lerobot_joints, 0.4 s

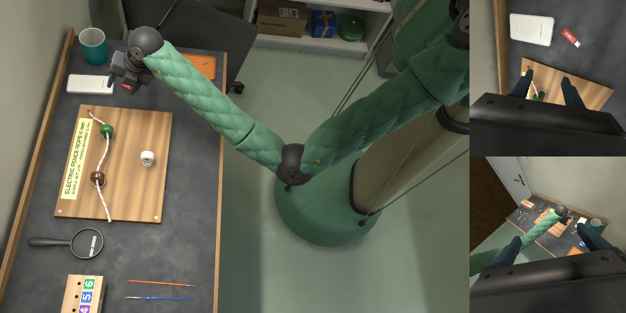R joints 54 24 -34 140 -122 89 27, 574 35 572, 46 72 -51, 84 -54 0, 110. L joints 29 17 -16 93 16 -94 116, 888 267 114, 38 3 -92, -91 -16 -38, 57. Torso joints 841. Camera 556 960 1108, -3 -49 -87, -97 -19 14
{"right_j1.pos": 54.4, "right_j2.pos": 23.6, "right_j3.pos": -34.2, "right_j4.pos": 139.8, "right_j5.pos": -121.7, "right_j6.pos": 89.2, "right_j7.pos": 27.5, "right_grip.pos": 100, "left_j1.pos": 28.8, "left_j2.pos": 17.1, "left_j3.pos": -16.5, "left_j4.pos": 92.6, "left_j5.pos": 16.3, "left_j6.pos": -93.9, "left_j7.pos": 115.6, "left_grip.pos": 51, "t1.pos": 840.9}

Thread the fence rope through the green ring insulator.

{"right_j1.pos": 54.5, "right_j2.pos": 23.6, "right_j3.pos": -34.2, "right_j4.pos": 139.8, "right_j5.pos": -121.7, "right_j6.pos": 89.2, "right_j7.pos": 27.5, "right_grip.pos": 100, "left_j1.pos": 29.0, "left_j2.pos": 17.3, "left_j3.pos": -15.3, "left_j4.pos": 95.7, "left_j5.pos": 18.0, "left_j6.pos": -97.3, "left_j7.pos": 115.4, "left_grip.pos": 54, "t1.pos": 840.1}
